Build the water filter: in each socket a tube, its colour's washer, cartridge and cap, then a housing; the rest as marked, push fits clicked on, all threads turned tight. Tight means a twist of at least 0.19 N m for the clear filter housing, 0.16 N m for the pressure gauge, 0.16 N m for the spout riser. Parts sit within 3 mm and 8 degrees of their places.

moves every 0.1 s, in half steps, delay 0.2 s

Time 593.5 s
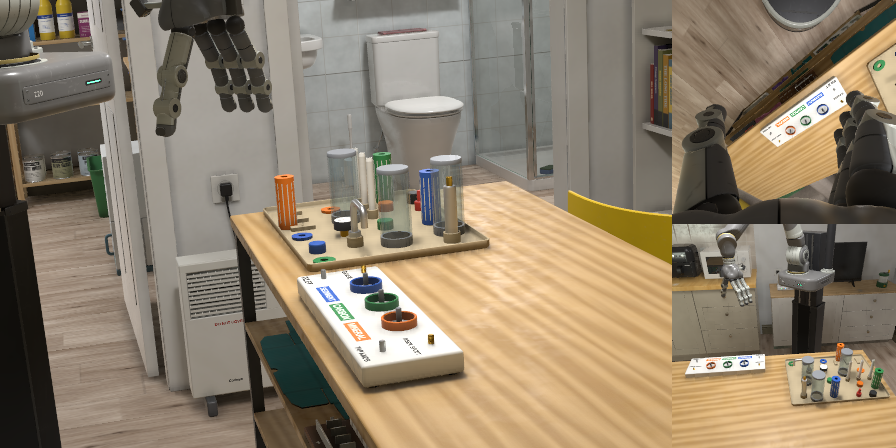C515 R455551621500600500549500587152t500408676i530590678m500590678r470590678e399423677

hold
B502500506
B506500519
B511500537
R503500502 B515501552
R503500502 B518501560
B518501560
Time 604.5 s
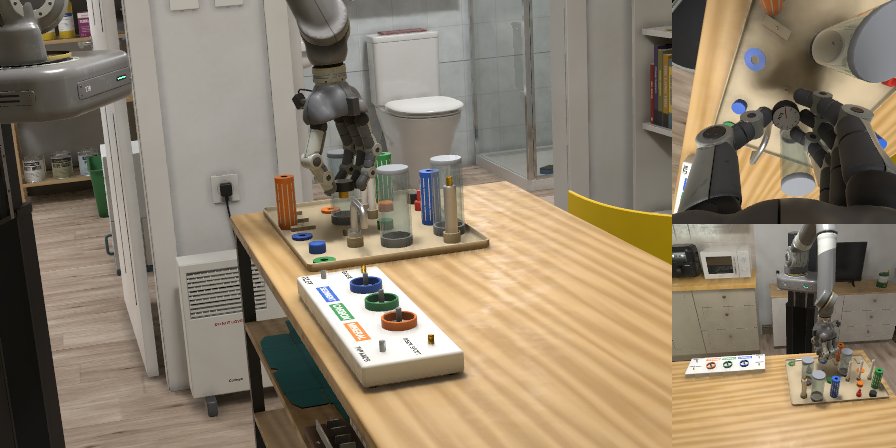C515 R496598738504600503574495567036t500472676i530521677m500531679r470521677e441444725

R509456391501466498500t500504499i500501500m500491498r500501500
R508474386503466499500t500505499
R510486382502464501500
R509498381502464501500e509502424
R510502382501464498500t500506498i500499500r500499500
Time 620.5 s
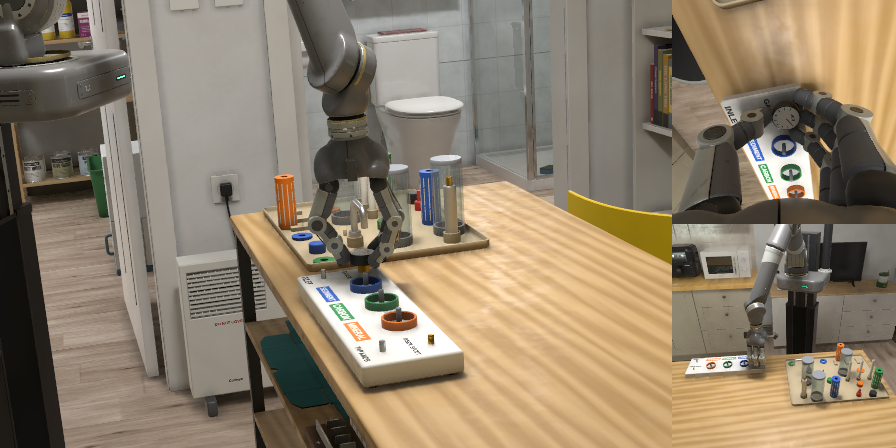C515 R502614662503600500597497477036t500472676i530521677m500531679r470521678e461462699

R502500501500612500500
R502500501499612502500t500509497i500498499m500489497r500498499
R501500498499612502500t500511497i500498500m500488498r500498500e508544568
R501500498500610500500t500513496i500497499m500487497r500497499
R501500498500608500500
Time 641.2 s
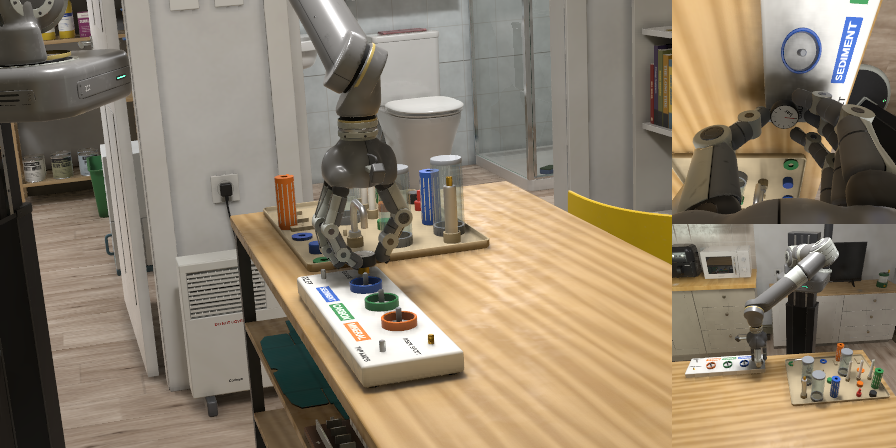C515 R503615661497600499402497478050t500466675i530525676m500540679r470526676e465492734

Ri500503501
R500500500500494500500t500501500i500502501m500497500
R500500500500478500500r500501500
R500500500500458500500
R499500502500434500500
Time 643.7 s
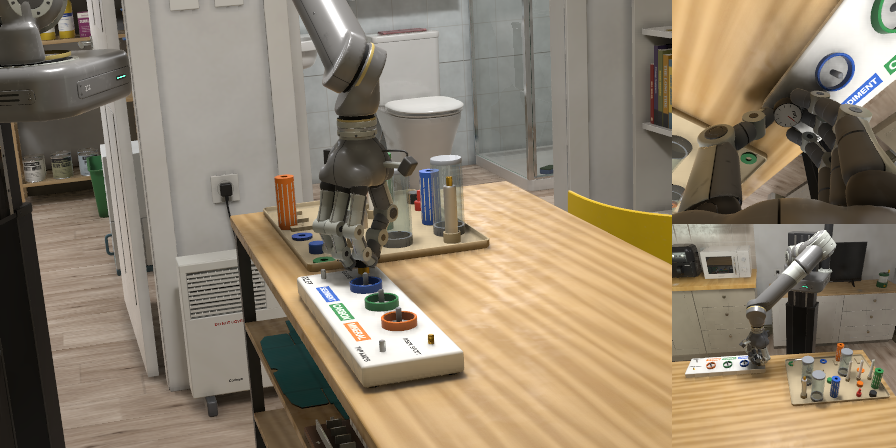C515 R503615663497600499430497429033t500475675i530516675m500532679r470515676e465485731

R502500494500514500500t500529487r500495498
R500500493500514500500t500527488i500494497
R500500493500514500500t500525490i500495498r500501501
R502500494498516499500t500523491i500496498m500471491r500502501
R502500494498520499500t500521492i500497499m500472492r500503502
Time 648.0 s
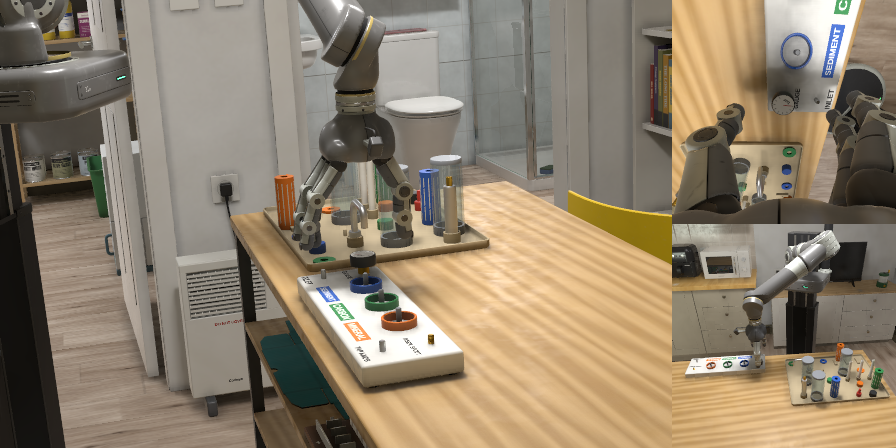C515 R503605661497600500402497478142t500419680i530607669m500584681r470605671e463485735

Rr500506495
R500498500t500504499i500507495m500495499
R500490500500498500500t500511500m500488500
R501480503500496500500t500511499
R500470507500492500500t500509499m500489499
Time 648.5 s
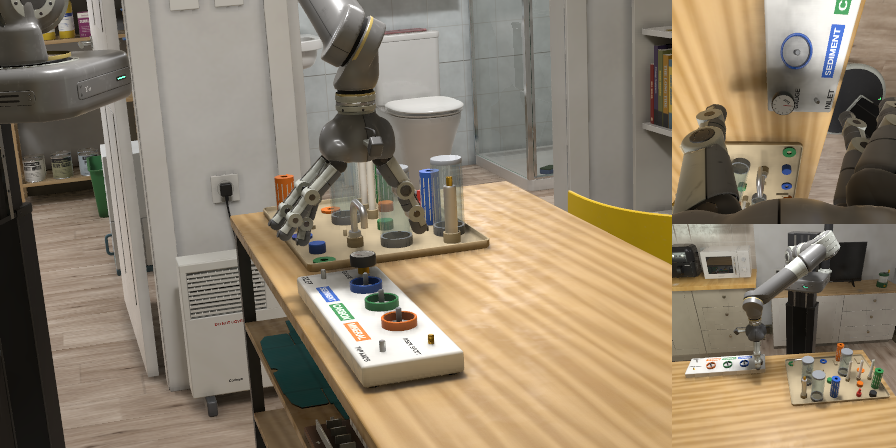C515 R503605661497600500403497478151t500411677i530624658m500586679r470625657e463484735

R503462514500490500500t500508499m500490499
R506458523500486500500t500507500m500489500
R509456534500482500500t500507500m500488500
R511458548499478502500t500507500m500488500
R513466556499476502500t500507500m500488500e471478533
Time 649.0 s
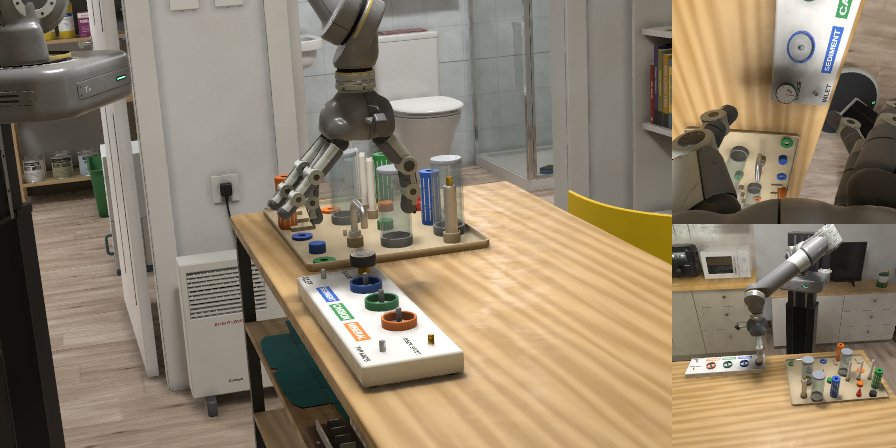C515 R504595666498600499405498468119t500425676i530625657m500568678r470625657e458476738

R516474563500474500500t500508500m500488500e471482533
R517480566500472500500t500508500m500488500e473484530
R517484566500470500500t500509500m500488500
R517490566501470503500t500510500m500488500
R517494569501468503500t500510500m500488500
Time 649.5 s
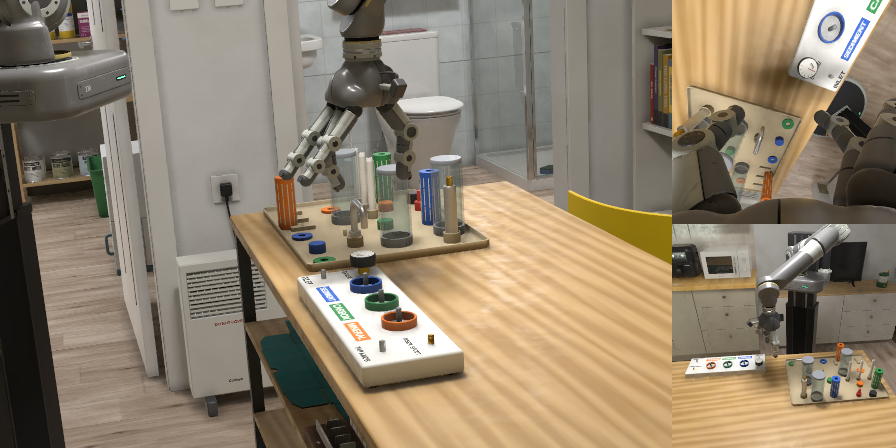C515 R508587682498600498416497445090t500436676i530625657m500549678r470625657e449470747

R519496570500466500500t500510500m500488500
R517496569500466500500t500509500m500488500
R516498570500466500500t500511500m500488500
R517500569500464500500t500512500m500495500
R515500568500464500500t500512500m500495500
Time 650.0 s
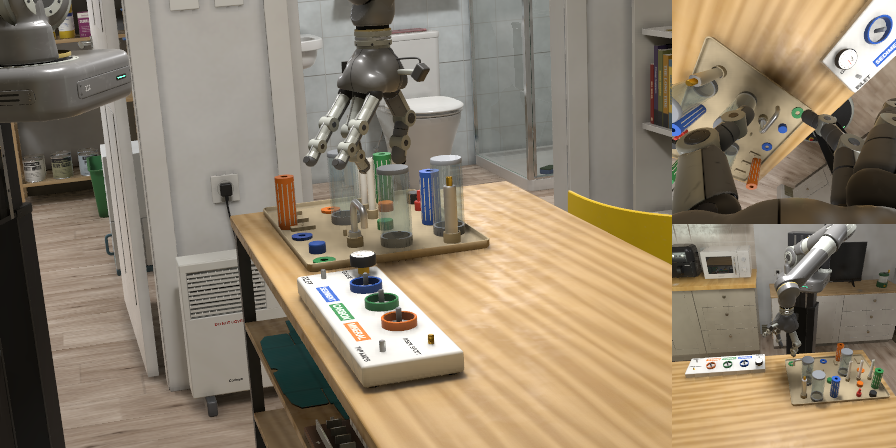C515 R513586701497600497438496422059t500449676i530625657m500531678r470625657e443468753

R515500568500464500500t500512500e485502516
R517500569500462500500t500513500e486504517
R517500569500462500500t500510499e488502514
R517500569500462500500t500512496i500498502m500481493r500497503e491502511
R517500566500464500500t500505500i500500499m500500499r500500499e492502509
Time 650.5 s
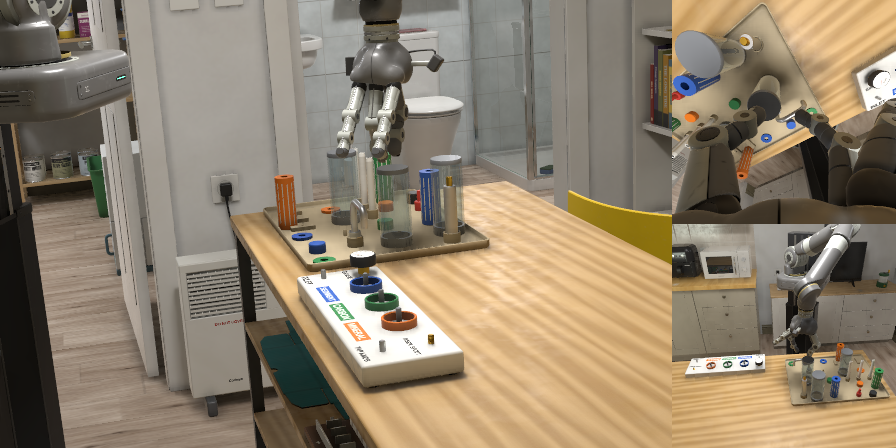C515 R518586721498600495470495405035t500466676i530625657m500525678r470625657e439468758

R517500569500464500500t500509498i500499501m500490497r500499501e492502509
R517500569500462500500t500500501i500502498m500509503r500502498e493506510
R516500570500464500500t500499501i500504496e495508511
R517500569501466498500i500503497r500503497e496508509
R515502568501464498500i500503497m500504501e500510507
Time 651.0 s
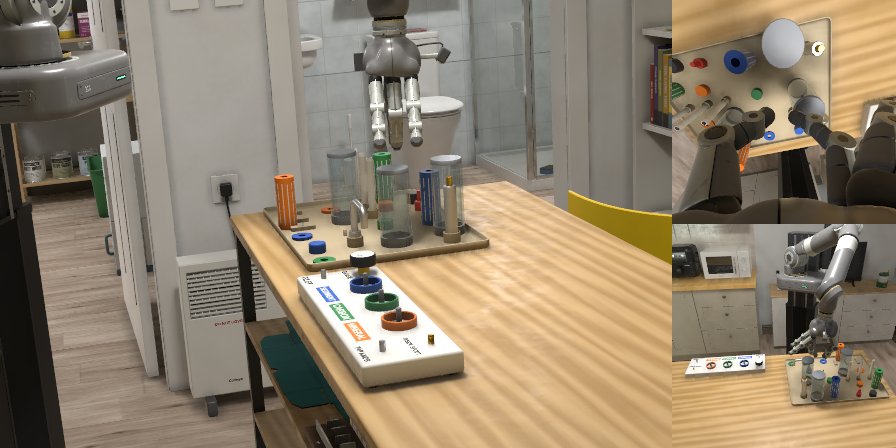C515 R523586740500600494506494400020t500475675i530622659m500519676r470623659e437470760

R517504566500466500500e500514507
R517506569500468500500i500504496r500503497e504518508
R517510569501468498500e504520508
R515516565501468498500e507524507
R515520565500470500500e510530507
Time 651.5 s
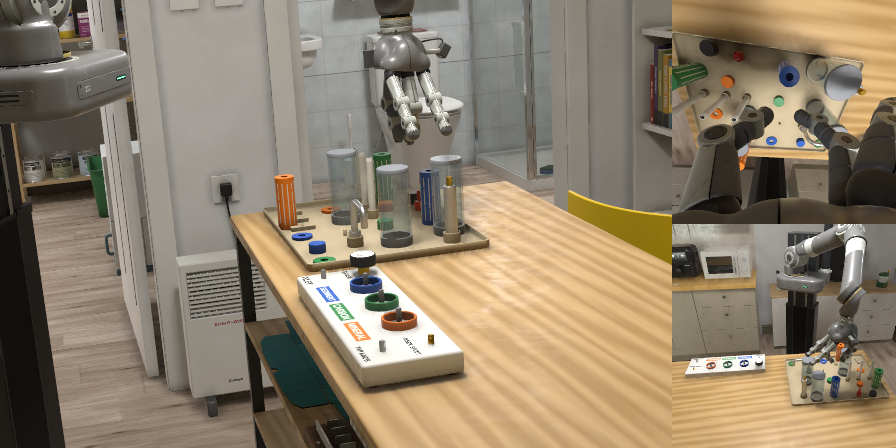C515 R527587759502600494537494407028t500474676i530622659m500524678r470622659e438474763

R516526563500472500500e513534506
R515534558501474498500e514538507
R513542549501476498500e513542506
R511546538501480498500e514542504
R507548529503484499500e513538502
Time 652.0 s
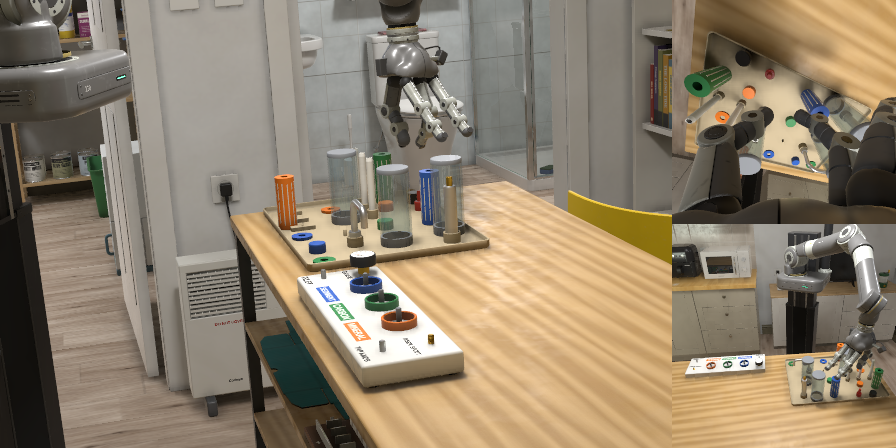C515 R531595776503600495562494421028t500474676i530622659m500524678r470622659e441485765

R503544517503486499500
R503538507501490498500
R501528503500494500500
R499520502500496500500
hold
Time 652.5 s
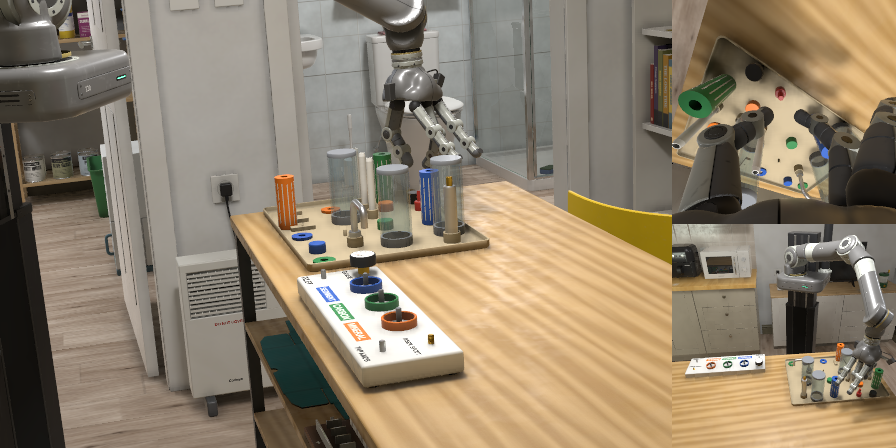C515 R533607782504600496572494430028t500474676i530622659m500524678r470622659e444493765

hold
hold
hold
R501518503
R502536504
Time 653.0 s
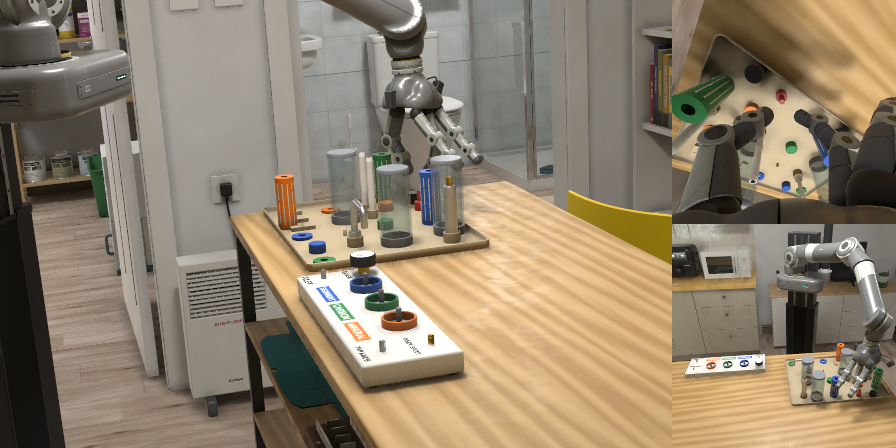C515 R533608782504600496573494431028t500474676i530622659m500524678r470622659e444494765

R501548503
R500546500
R500536500
R500524500
R500510500
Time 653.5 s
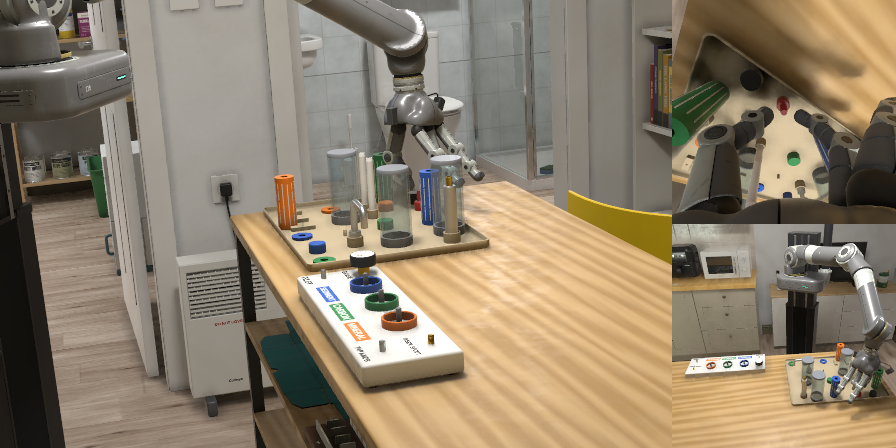C515 R533619783504600495573494431028t500474676i530622659m500524678r470622659e447502764

hold
hold
R500500500t500504500i500503498m500496500r500503497
Rt500505500m500495500
Rt500505500
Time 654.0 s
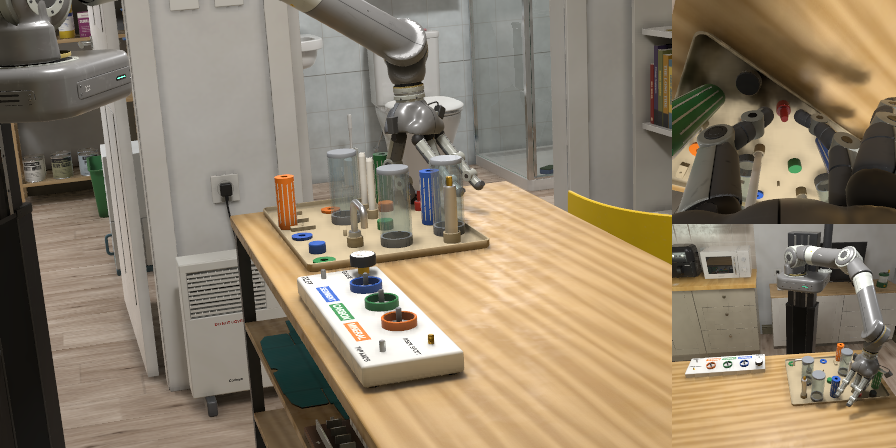C515 R533621783504600496572494431028t500474676i530622659m500524678r470622659e447503764

Rt500505500m500495500r500503497
Rt500505500m500495500
Rt500505500m500495500
Rt500505500m500495500
Rt500505500m500495500
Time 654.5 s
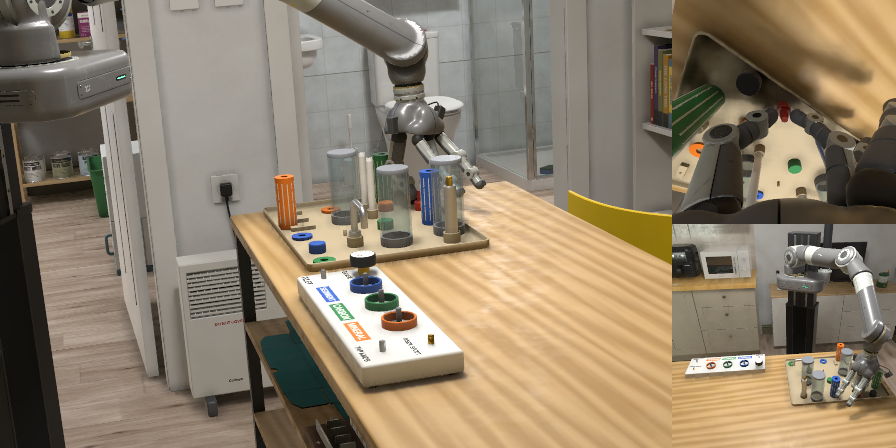C515 R533621783504600496572494431013t500481676i530625657m500517678r470621660e447503764

Rt500502499m500497498
Rt500506497i500495504m500489495r500501499
Rt500511495i500493506m500482492r500497502
Rt500512494i500492506m500481491r500493505
Rt500512495i500492506m500481492r500493505
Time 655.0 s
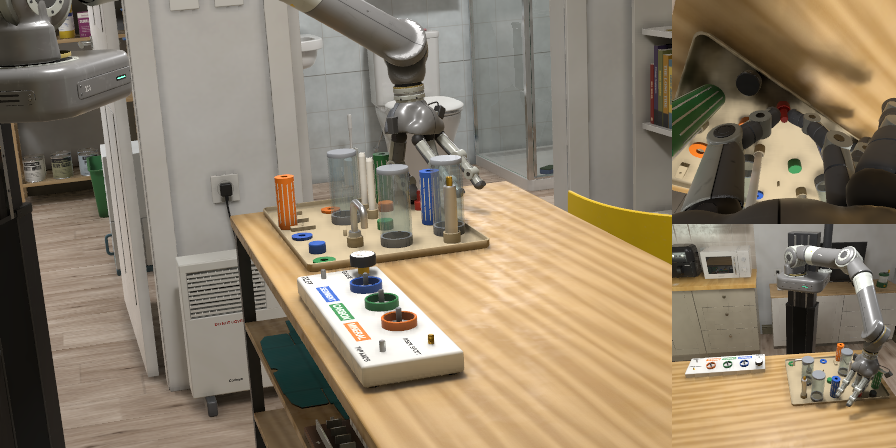C515 R533621783504600496572494431006t500484675i530621660m500514677r470618663e447503764

Ri500492506r500496503
Ri500492505
Ri500492505r500501499
Ri500492505
R500498500i500492505
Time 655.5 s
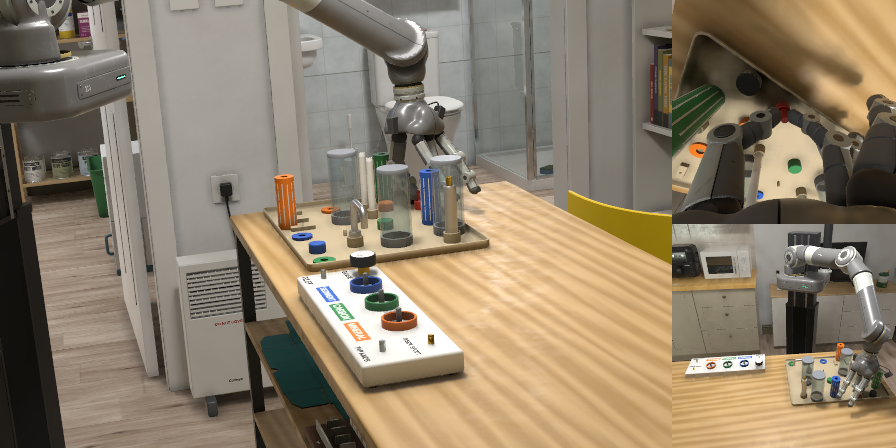C515 R533621783504600496572494431005t500485675i530608669m500513677r470607671e447503764

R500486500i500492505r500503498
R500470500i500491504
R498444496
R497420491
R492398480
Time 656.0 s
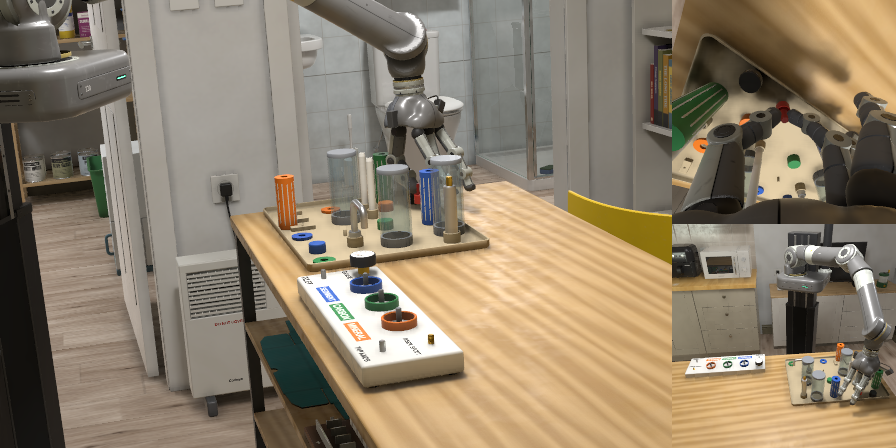C515 R533614782504600496572494431005t500485675i530596676m500513677r470605672e446498764

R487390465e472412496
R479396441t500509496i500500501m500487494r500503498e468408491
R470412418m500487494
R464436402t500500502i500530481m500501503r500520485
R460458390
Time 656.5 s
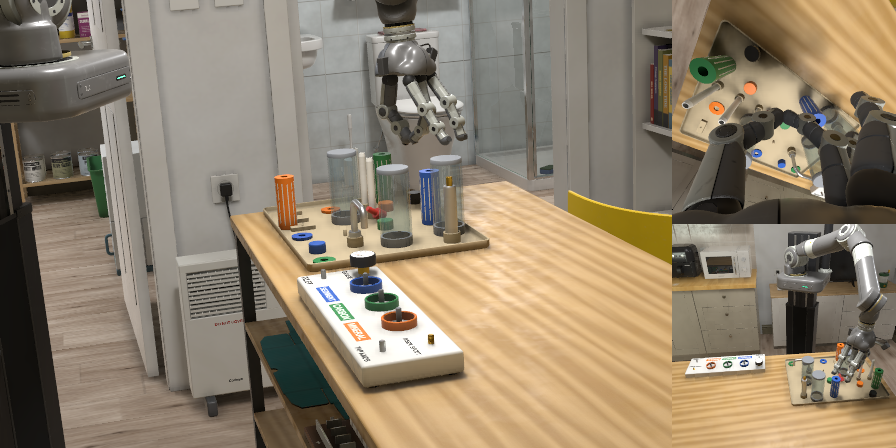C515 R528587770505600496572494431000t500488674i530595676m500507675r470605672e438473762

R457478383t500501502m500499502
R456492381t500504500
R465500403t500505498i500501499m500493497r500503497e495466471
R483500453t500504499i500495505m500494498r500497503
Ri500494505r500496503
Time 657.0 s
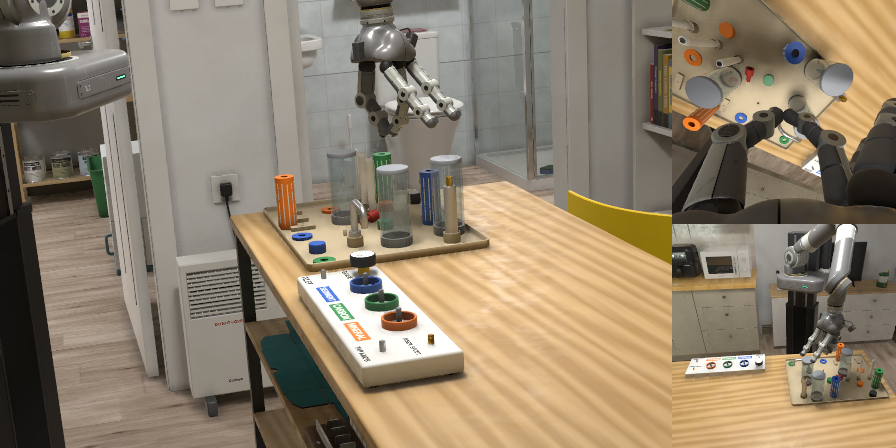C515 R518581740505600496572494431000t500488676i530624657m500508678r470622659e434455752

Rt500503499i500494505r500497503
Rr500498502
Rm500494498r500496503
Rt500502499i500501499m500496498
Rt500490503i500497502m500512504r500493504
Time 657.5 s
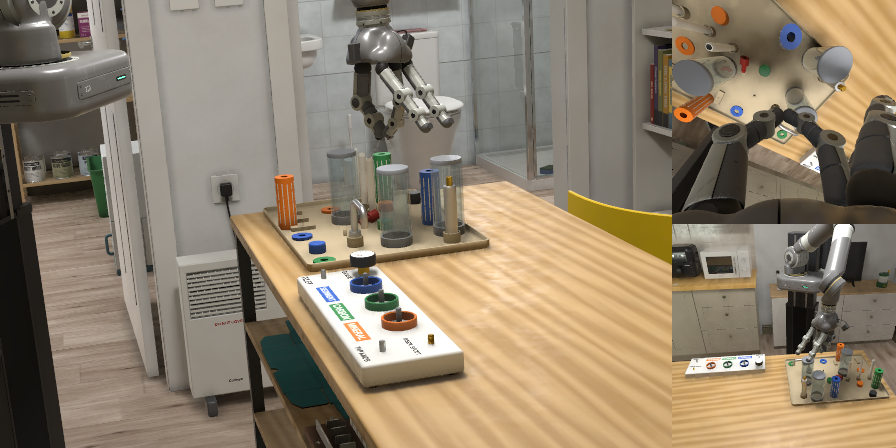C515 R517581739504600496572494431000t500488676i530615665m500508678r470617664e434455752

Rt500462509i500494504m500541508r500489506
Rt500432504i500487507m500558506r500490505
Rt500436499i500483508m500560498r500487505
Rt500454492
Rt500475491m500524494
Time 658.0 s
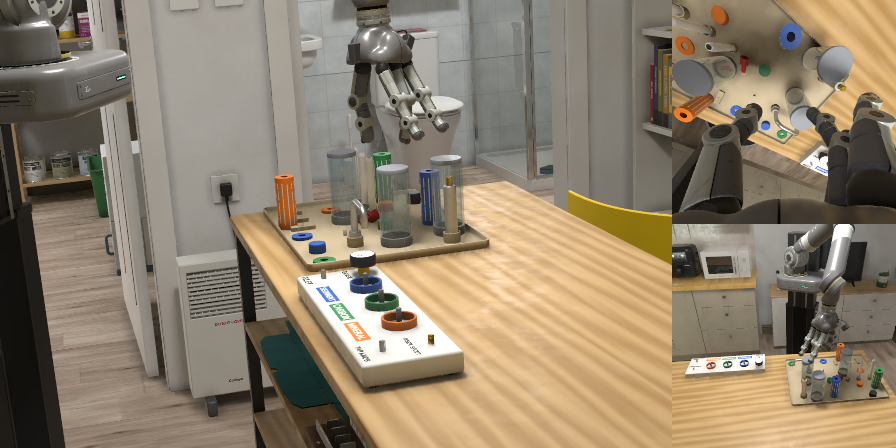C515 R517581739504600496572494431106t500433685i530598677m500562686r470595678e434455752

Rt500486494i500498500m500515495r500499499
hold
R500498500t500502499i500494500m500499498r500494500
R501496506t500510499i500488500m500490499r500487500
R502494511t500511499i500489499m500490499r500488500
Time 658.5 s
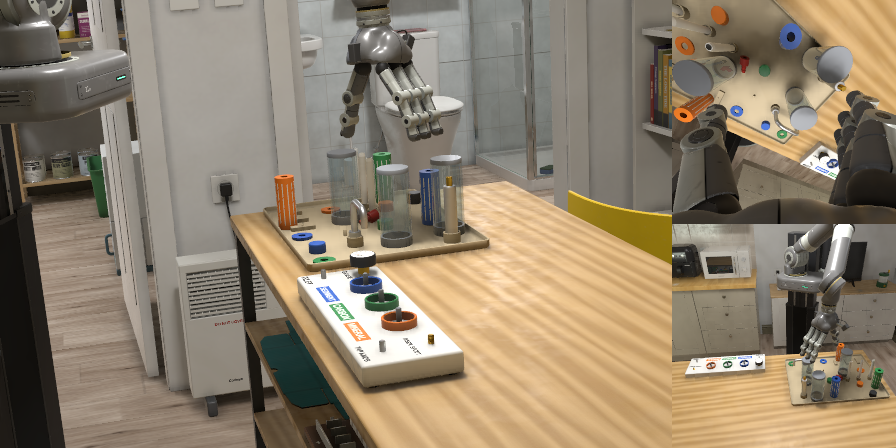C515 R517581739504600496572494431152t500409676i530589679m500588679r470588678e434455752

R503494517500502500500t500510499i500490499m500490499r500489500
R506494520t500507500i500489500m500489500r500489500
R509494527500502500500t500507500i500488500m500488500r500488500
R507494533500504500500t500507500i500488500m500488500r500489500
R510494540t500507500i500489500m500489500r500488500
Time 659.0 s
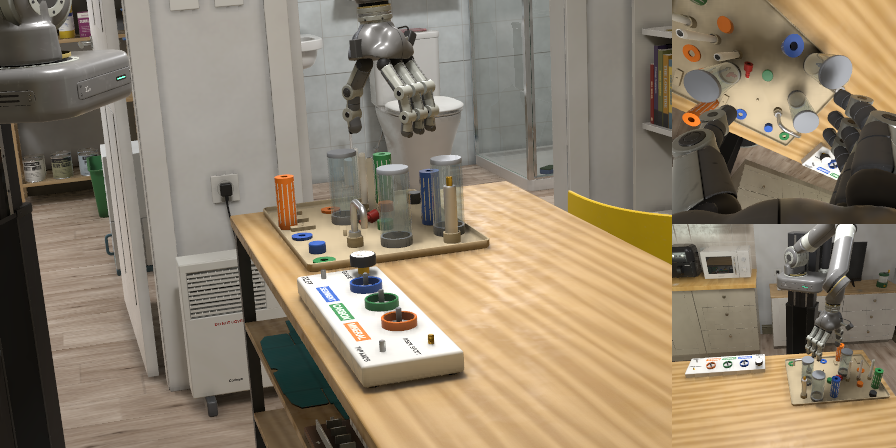C515 R518579744504600496571494430122t500424676i530569678m500569678r470568678e433456754

R509494544500504500500t500508500i500488500m500488500r500488500
R511494548500506500500t500508500i500488500m500488500r500488500
R513494549500506500500t500510500i500488500m500488500r500488500
R512496551502506501500t500510500i500488500m500488500r500488500
R512496551503506499500t500511499i500488500m500488500r500488500
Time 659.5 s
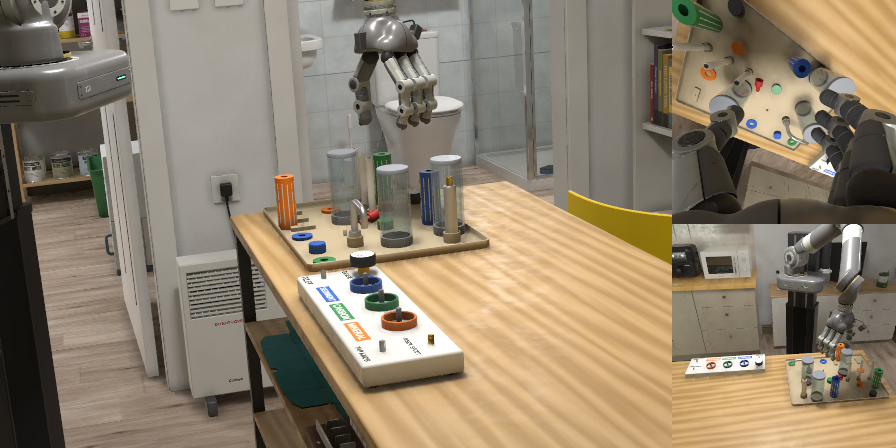C515 R521578757504600495568494427093t500435676i530551678m500551678r470550678e432461758

R512496551501508498500t500511499i500488500m500488500r500488500
R510496550500508500500t500511500i500488500m500488500r500489500
R512496551500508500500t500512500i500495500m500495500r500495500
R513500549500508500500t500512500i500495500m500495500r500496500
R513504549503506499500t500512500e505534518
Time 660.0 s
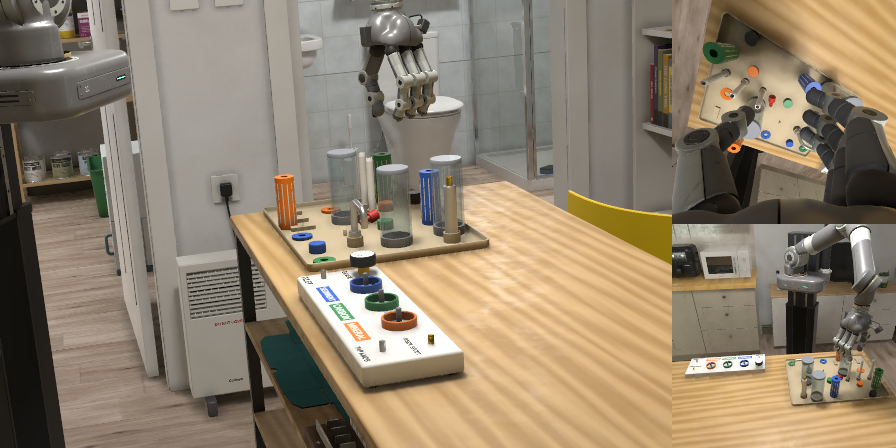C515 R525577771503600495562494422061t500450676i530535678m500534678r470534678e433467762

R512508551503506499500t500512500r500498500e506536516
R511514548500508500500t500502500i500497500m500498500r500497500
R511518545500508500500t500501500i500499500m500499500r500499500
R510526543500508500500t500502500i500499500r500499500
R510530540503508499500t500508498i500497499m500497499r500497499
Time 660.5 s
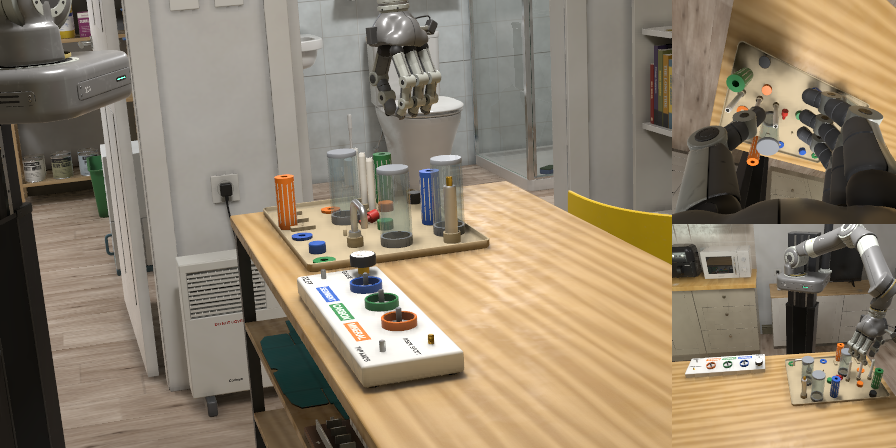C515 R528580785503600495557495418047t500461676i530531678m500531678r470531678e436477766

R510536535503508499500t500504500i500501500m500501500r500501500
R509540530501508498500i500501500m500501500r500501500
R506546523501506498500
R506546520502506501500
R503548517502508501500
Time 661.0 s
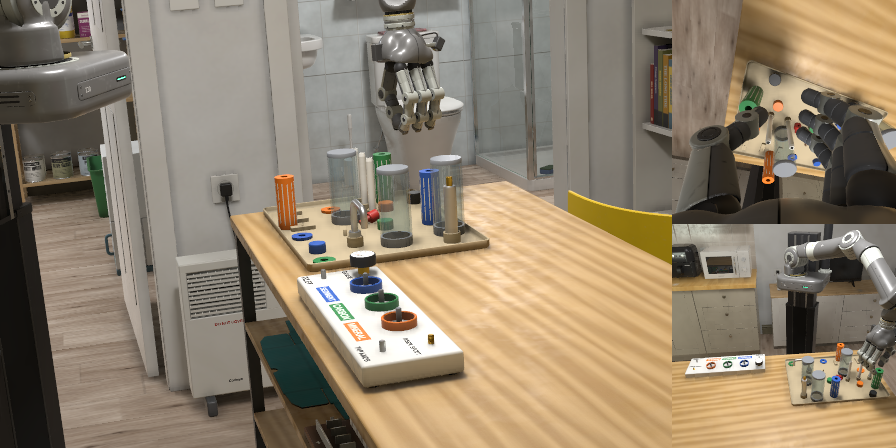C515 R530590794502600495550495414042t500466676i530531678m500531678r470531678e440489768

R504550512501506498500
R502548508501504498500
R500542507501504498500
R502538504501504498500
R501534503500504500500
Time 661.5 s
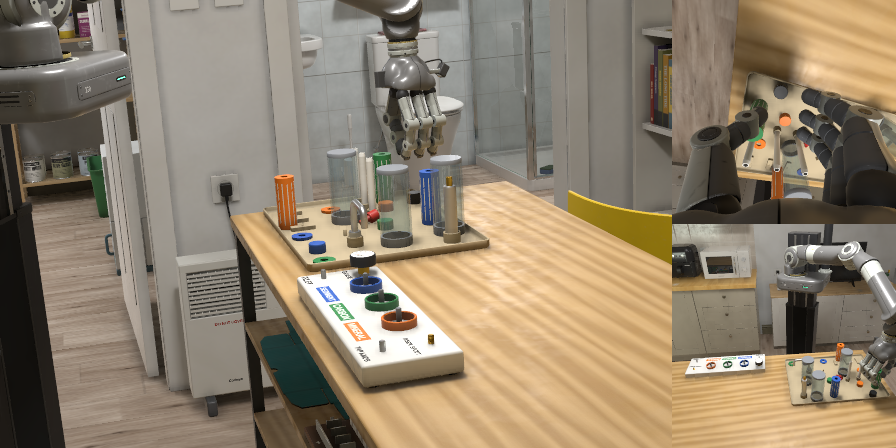C515 R531603797502600496545495411042t500466676i530531678m500531678r470531678e443500767

R500528500
R500524500
R500518500
R500512500501502498500
hold
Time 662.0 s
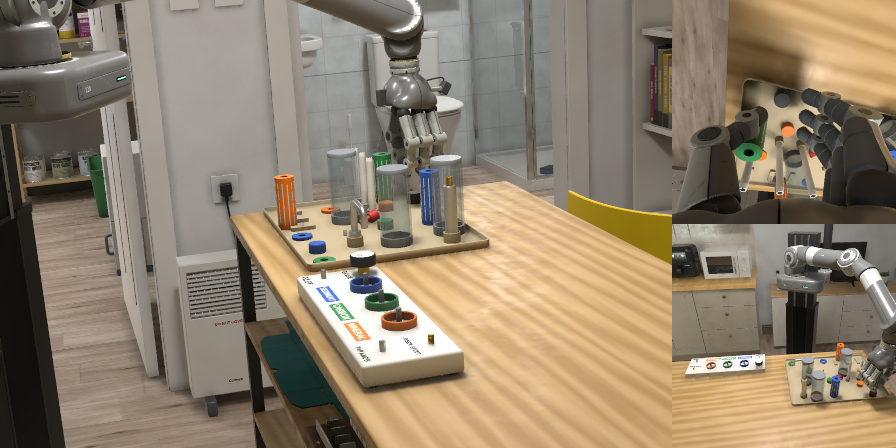C515 R531611798502600495544495410042t500466676i530531678m500531678r470531678e445506767

R500500500
hold
hold
R500518500
R499536502
R499546502
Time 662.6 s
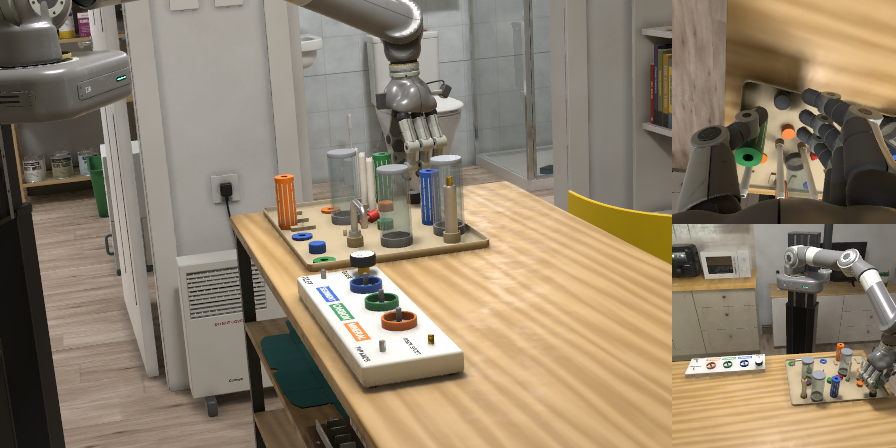C515 R531613798502600496543495410042t500466676i530531678m500531678r470531678e445507767

R502546501
R501536498
R500524500
R499510502
R498504499
